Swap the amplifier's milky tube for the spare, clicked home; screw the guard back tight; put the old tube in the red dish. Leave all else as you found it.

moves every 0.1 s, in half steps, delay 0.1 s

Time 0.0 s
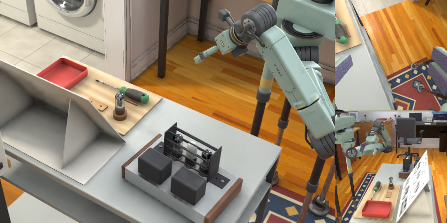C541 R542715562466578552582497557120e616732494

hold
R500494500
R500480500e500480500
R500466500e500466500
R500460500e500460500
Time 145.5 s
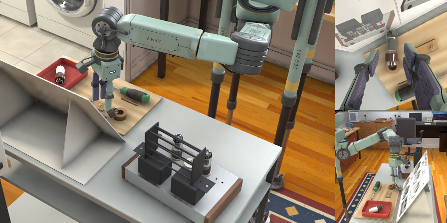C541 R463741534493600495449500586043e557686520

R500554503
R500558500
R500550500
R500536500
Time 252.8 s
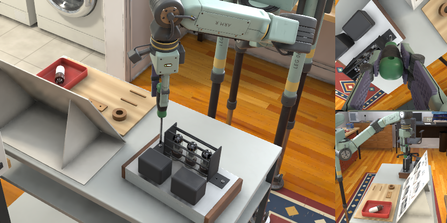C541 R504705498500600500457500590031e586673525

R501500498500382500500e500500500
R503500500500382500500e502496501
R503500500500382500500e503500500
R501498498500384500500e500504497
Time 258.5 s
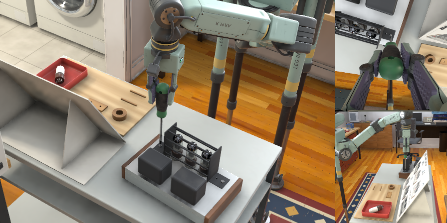C541 R505705498500600500401500513031e586673525

R503502500500390500500e501502498
R503506500500430500500
R500512500500482500500
R497510500500544500500
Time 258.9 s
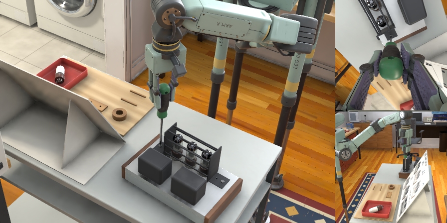C541 R505706498500600500412500452031e587673525

R497506500501592498500
R497504500501614498500
R499504502502620501500
R499504502502620501500
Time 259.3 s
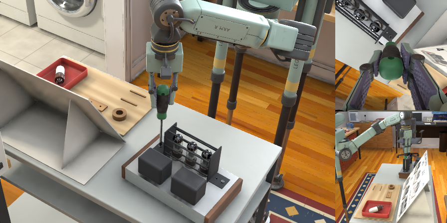C541 R505706498500600499404500527031e585679522

R497504503503622500500
R497504503501622498500e494514492
R499504502503618500500e498502499
R500504503503618500500
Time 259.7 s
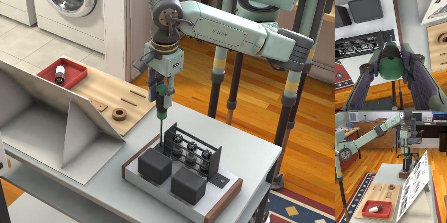C541 R504706498500600499460501592031e584682520

R500504503503620500500e504502501
R500504503501618498500
R500504503501618498500e506498502
R500504503501622498500
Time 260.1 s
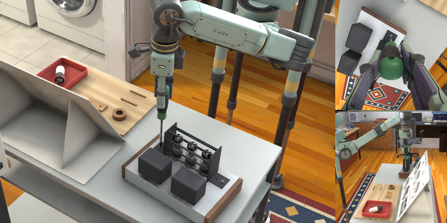C541 R504706499500600499535501594031e584682520

R502504501503620500500e504500501
R502504501503618500500e504498501
R503504500503620500500e506504500
R503504500501620498500e503502500
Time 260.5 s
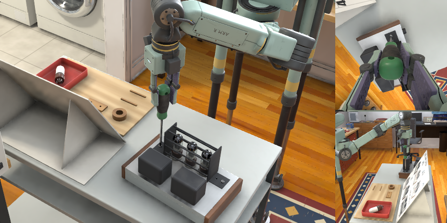C541 R505706499500600499595501531031e585682520

R503504500501618498500
R503504500501618498500e500500500
R501502498501620498500
R501502498501618498500e495516493
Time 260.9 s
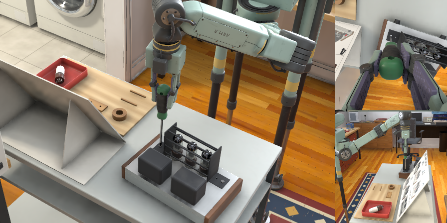C541 R505706499500600499578500438031e585683520

R501502498501612498500
R501502498503570500500
hold
R500502500501504498500
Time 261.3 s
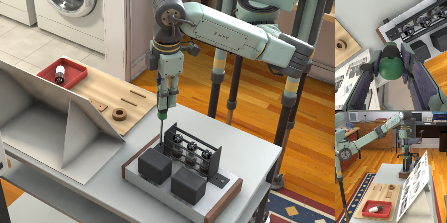C541 R506706499500600500536500407031e584686519

hold
hold
R500496500
R499492502500492500500
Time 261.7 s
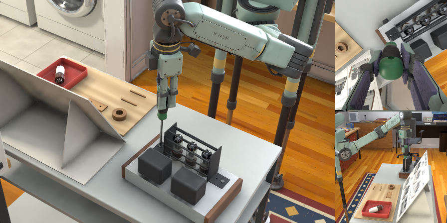C541 R506706499500600500536500407031e584686519

R500492503500452500500
R500496503500408500500
R499498502500384500500
R499498502500384500500e510466516
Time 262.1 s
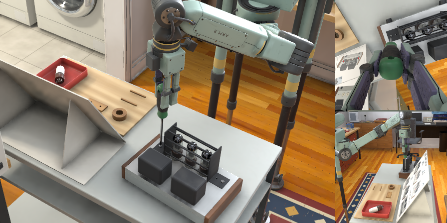C541 R505705499500600500574500433031e584681521

R499498502500384500500
R499498502499382502500
R497500500500380503500
R497500500502380501500
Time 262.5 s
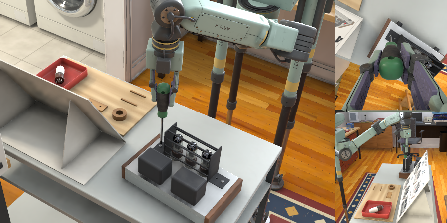C541 R505705499500600500599500514031e586674524

R498498499500382500500e499488507
R498498499500382500500e498502499
R498500499500382500500e496500499
R498500499500384500500e497500500
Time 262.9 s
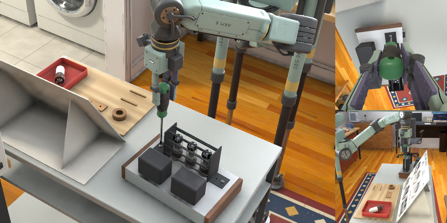C541 R505705499500600500553500585031e586673525

R498498499500380500500e499498502
R500500497500382500500e498504496
R501500496500384500500e500498500
R500500497500382500500e500502500
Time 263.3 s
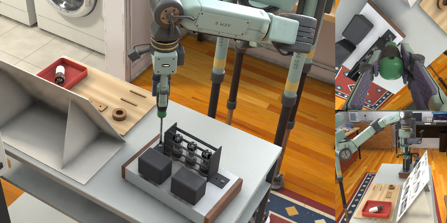C541 R504705499500600500467500594031e586673525

R501498498500384500500e500496503
R501500498500380500500e500500500
R503500497500384500500e502498501
R503500500500384500500e500504497
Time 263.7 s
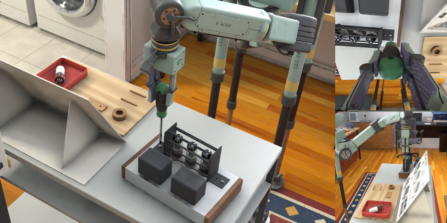C541 R505705498500600500403500524031e586673525

R503498500500384500500e502498501
R503500500500392500500e501502498
R502506501500430500500
R500514500500484500500
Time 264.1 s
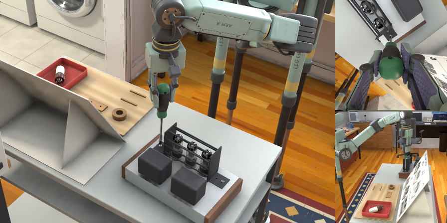C541 R505705498500600500410500456031e587673525

R498510499501546498500
R497504500501592498500
R497504500500614500500
R499504502502618501500
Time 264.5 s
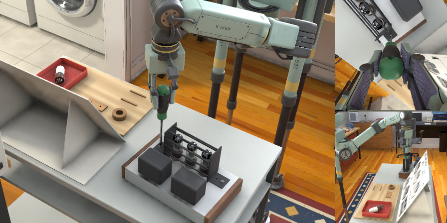C541 R505706498500600499400500494031e585677523

R499504502502622501500
R497504503501620498500
R497504503501622498500e495514493
R499504502503620500500e500500500
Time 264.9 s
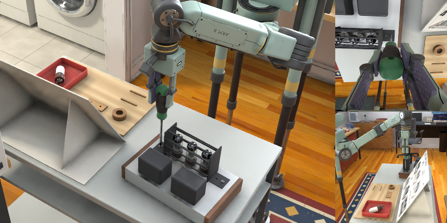C541 R504706498500600499432501574031e584682520

R500504503503622500500
R500504503501620498500e504502501
R500504503501620498500
R500504503503620500500e504498501
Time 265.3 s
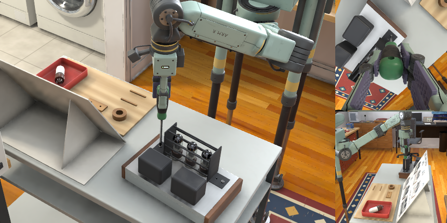C541 R504706499500600499515501599031e584682520

R502504501501618498500
R502504501501620498500e504500501
R502504501501620498500e506500502
R503504500503618500500e501504498
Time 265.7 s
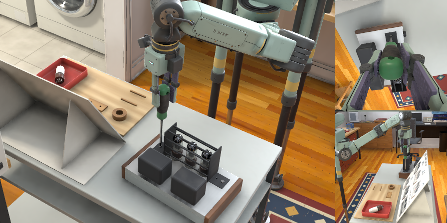C541 R505706499500600499586501551031e585682520

R503504500501618498500e503502500
R503504500501620498500
R503502500501618498500e502498501
R501502498501618498500
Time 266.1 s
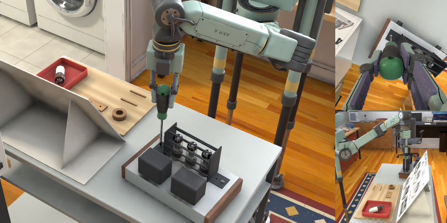C541 R505706499500600499594500466031e585682520

R501502498501616498500
R500502497501610498500e492522491
R501502498501568498500
R500502500500528500500
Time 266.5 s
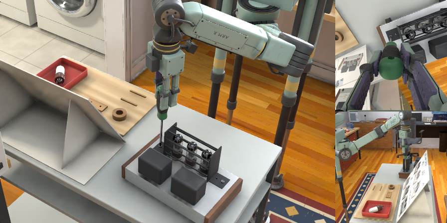C541 R506706499500600500537500407031e584685519

hold
hold
R500496500
R500492500500490500500
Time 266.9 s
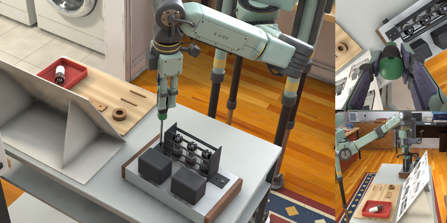C541 R506706499500600500535500406031e584685519

R499490502500450500500
R500496503502408501500
R500498503502388501500
R499500502500382500500
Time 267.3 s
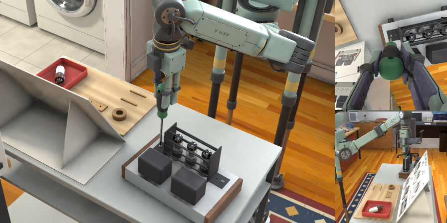C541 R506705499500600500581500441031e585681521

R497498500500384500500
R496500502500384500500e507464519
R497498500500382500500
R499498502500380500500
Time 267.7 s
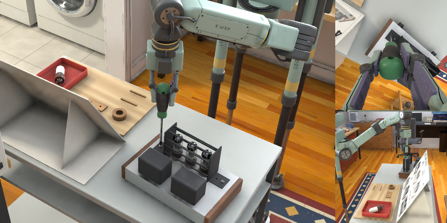C541 R505705499500600500597500524031e586674524

R498498499499380502500e502490507
R498500499499382502500e498508496
R498500499500382500500e497504497
R498500499500382500500e497500500
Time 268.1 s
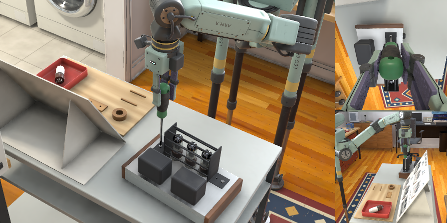C541 R504705499500600500542500591031e586673525

R498500499500382500500e499496502
R500500497502380501500e500500500
R501498496500384500500e502498501
R501500496500384500500e500504497
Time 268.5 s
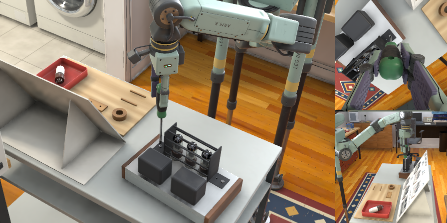C541 R504705499500600500457500590031e586673525

R501500498500382500500e502498501
R501500498500382500500e498502499
R501498498500382500500
R501500498500382500500e503500500
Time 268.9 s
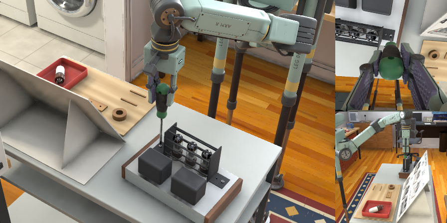C541 R505705498500600500401500513031e586672526

R503498500500382500500e503502500
R503502500500390500500e501510496
R503506500500430500500
R500512500500484500500
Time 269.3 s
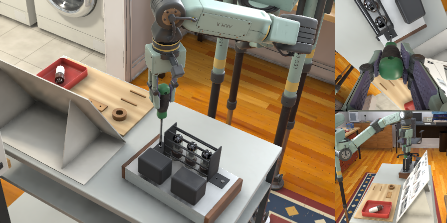C541 R505706498500600500411500454031e587674525

R499510502500544500500
R497504500500594500500
R497504500501616498500
R497504500503618500500
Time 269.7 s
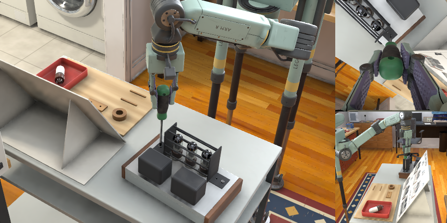C541 R505706498500600499402500517031e585678523

R499504502502620501500
R497504503502620501500
R497504503501620498500e495512493
R497504503501618498500e500500500
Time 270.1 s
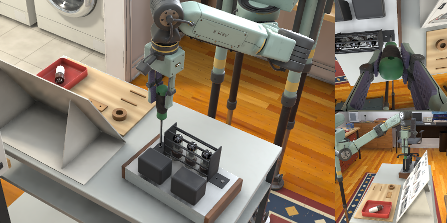C541 R504706499500600499451501587031e584682520

R500504503502618501500
R500504503503620500500e504500501
R500504503503620500500
R500504503501620498500e506498502
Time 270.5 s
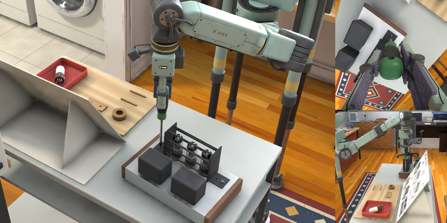C541 R505706499500600499526501597031e584682520

R502504501501620498500
R502504501503618500500e503500500
R502504501503618500500e504498501
R502504501501616498500e501504498
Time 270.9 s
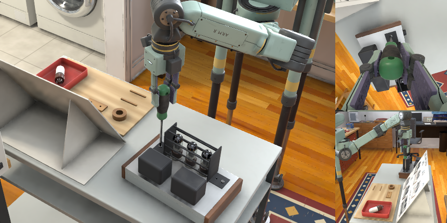C541 R505707499500600499595501532031e585682520

R503504500501620498500e503502500
R503504500501620498500
R503502500501620498500e502500501
R501502498501620498500
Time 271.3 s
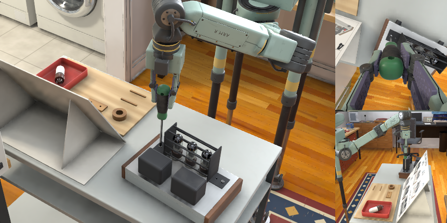C541 R505707499500600499585500447031e585682520

R501502498501620498500e495516493
R501502498501610498500
R501502498503570500500
hold
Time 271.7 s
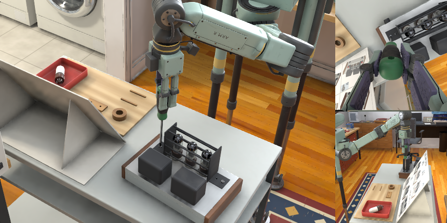C541 R506707499500600500537500407031e584686519

hold
hold
R500496500
R499492502500492500500
R500490503500452500500
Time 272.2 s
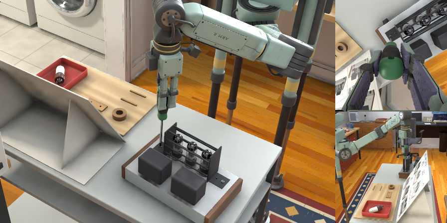C541 R506706499500600500536500407031e584685519

R500494503500408500500
R499498502502386501500
R497500500500380500500
R499500502500380500500e508464518
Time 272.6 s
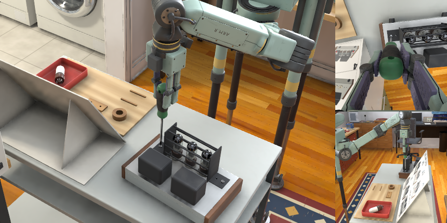C541 R505705499500600500586500449031e585680521

R499500502500380500500
R497498500499384502500
R497498500499382502500
R498500499500382500500e502488507
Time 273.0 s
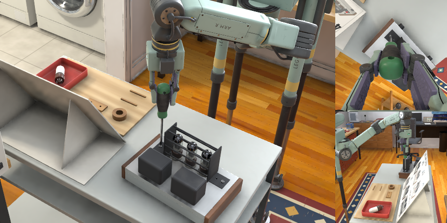C541 R505705499500600500589500545031e586673525

R498500499502382501500e499498502
R497500497502384501500e498502499
R498498499500380500500e497504497
R498498499500384500500e498500499
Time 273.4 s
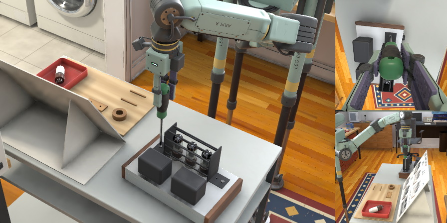C541 R504705499500600500522500597031e586673525

R500500497500382500500e496500499
R503500497500380500500e499498502
R501500498500382500500e500506497
R501498498500380500500
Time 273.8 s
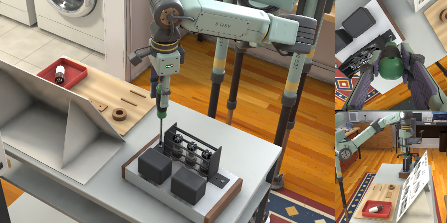C541 R504705498500600500439500579031e586673525

R501500498500382500500e498500499
R503500497500380500500e502498501
R501500498500382500500e500504497
R503498500500384500500e500500500
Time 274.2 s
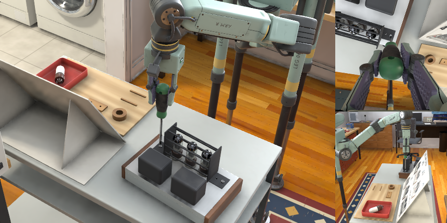C541 R505705498500600500401500514031e586673525

R503500500500390500500e501506496
R503508500500432500500
R500514500500482500500
R499510502500542500500
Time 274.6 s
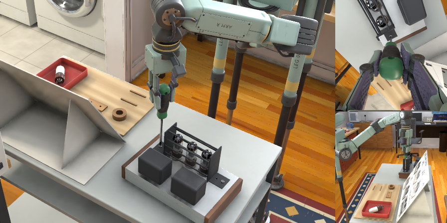C541 R505706498500600500412500453031e587674525

R497504500501588498500
R497504500501608498500
R497504500503612500500
R499504502502616501500
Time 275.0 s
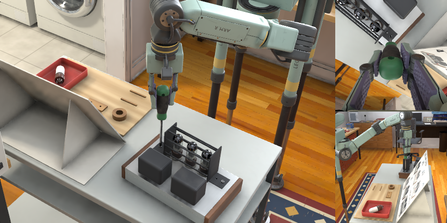C541 R505707498500600499401500513031e585679522

R497504503503614500500
R497504503501612498500e494518492
R499504502501614498500e500502500
R500504503503612500500
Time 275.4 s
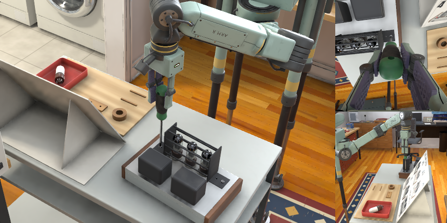C541 R504707499500600499452501588031e584682520

R500504503503614500500e503504500
R500504503501614498500e502498501
R500504503501612498500e501504498
R500504503501612498500e500500500
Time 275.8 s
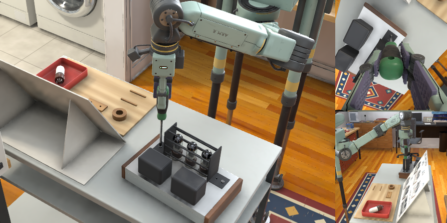C541 R504707499500600499533501595031e584682520

R502504501503612500500
R502504501503616500500e504498501
R502504501501616498500
R502504501501616498500e503498503
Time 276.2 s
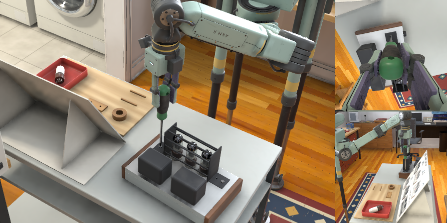C541 R505707499500600499587501549031e585682520

R503504500501606498500e503496503
R503504500501570498500
R500504500501526498500
hold
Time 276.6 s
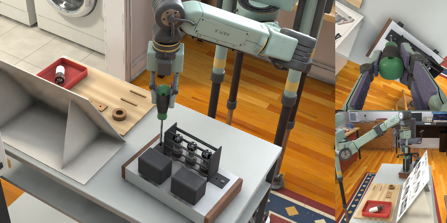C541 R505707499500600499600500493031e585682520

hold
R500502500501536498500
R502502501501562498500e501504498
R502502501500548500500
